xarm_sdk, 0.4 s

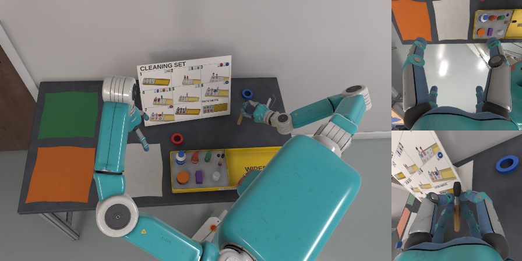R 383 -393 930, 89 -8 -44, -44 3 -90, 16, tips 0 -13 122, 15 0 122, 0 16 122, -14 0 122. L 491 174 1302, 0 0 -100, 0 -100 0, 126, tips 0 73 123, 73 0 123, 0 -73 123, -73 0 123. Base. Camera 87 436 2167, 27 -41 -87, -75 -66 8
right.set_servo_cartesian([382.6, -393.4, 930.4, -116.3, -0.4, -94.8])
right.set_gripper_position(109)
right.move_thumb(0.0, -13.1, 121.8)
right.move_index(15.3, 0.0, 121.6)
right.move_middle(0.0, 16.4, 121.7)
right.move_ring(-14.0, 0.0, 122.0)
left.set_servo_cartesian([490.7, 174.2, 1301.7, 180.0, 0.1, 0.0])
left.set_gripper_position(850)
left.move_thumb(0.0, 72.7, 123.1)
left.move_index(72.8, 0.0, 123.1)
left.move_middle(0.0, -72.8, 123.1)
left.move_ring(-72.8, 0.0, 123.1)
base.move(0.0, 0.0, 0.0)

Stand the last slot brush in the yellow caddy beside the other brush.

right.set_servo_cartesian([385.3, -350.5, 941.8, -109.7, -6.2, -82.4])
right.set_gripper_position(8)
right.move_thumb(0.0, 0.5, 113.8)
right.move_index(-4.1, 0.0, 110.1)
right.move_middle(0.0, -5.6, 108.8)
right.move_ring(6.0, 0.0, 110.0)
left.set_servo_cartesian([490.8, 174.2, 1301.6, 180.0, 0.0, 0.0])
